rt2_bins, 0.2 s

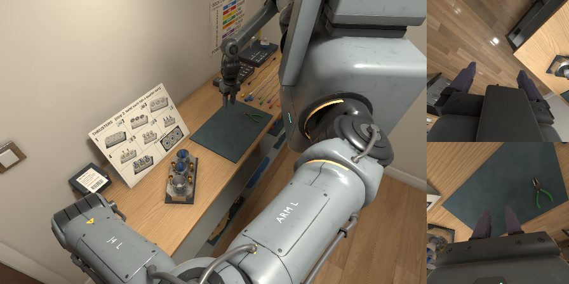R 239 -467 153, 0 0 -100, -84 -55 0, 33. L 481 374 269, 0 0 -100, 0 -100 0, 94. Base. Camera 249 529 951, 5 -67 -74, -100 -7 0

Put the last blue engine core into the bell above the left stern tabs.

0 110 93 120 128 128 79 167 128 128 128 128 128 128 0 128 128 128
